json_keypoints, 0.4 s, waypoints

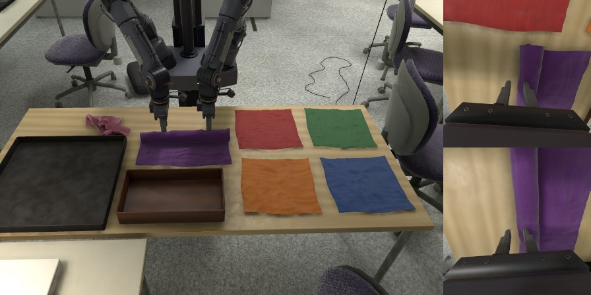R 471 -88 57, 0 0 -100, 100 0 0, 26. L 468 91 58, 0 0 -100, 100 0 0, 26. Base. Camera 1567 88 927, -74 4 -67, 4 100 1
{"right": {"points": [471.2, -88.5, 176.7, 447.8, -88.3, 56.8, 493.7, -88.5, 56.7]}, "left": {"points": [467.9, 91.4, 178.0, 490.7, 90.8, 58.0, 444.8, 90.9, 58.1]}, "base": [0.0, 0.0, 0.000]}

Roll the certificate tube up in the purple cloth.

{"right": {"points": [488.0, -88.9, 174.7, 464.7, -88.6, 54.8, 510.6, -88.8, 54.7]}, "left": {"points": [486.1, 91.4, 175.3, 508.7, 90.8, 55.2, 462.7, 90.9, 55.3]}, "base": [-0.1, -0.1, 0.000]}
